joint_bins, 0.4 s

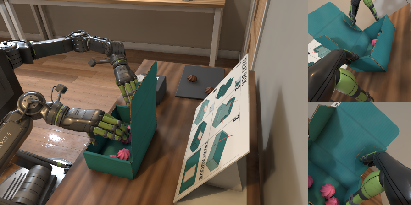R joints 76 47 -59 117 31 -82 61, 573 -188 128, 48 -2 -88, 88 -3 48, 96, tips 15 -12 123, 23 105 125, 4 106 126, -13 107 122, -28 104 102. L joints 82 40 -74 87 105 -45 -30, 575 60 68, 22 -32 -92, -35 85 -38, 96, tips 15 12 123, 21 -107 124, 4 -109 125, -12 -107 122, -28 -104 102. Torso joints 225. Base. Camera 770 -661 636, -10 78 -62, 99 9 -5

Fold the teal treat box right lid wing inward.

135 100 119 106 109 101 143 255 128 128 128 128 129 127 128 128 128 128 128 128 128 128 128 128 128 128 128 128 128 128 239 128 128 128 128 128 128 128 130 128 128 128 128 128 128 128 128 128 128 128
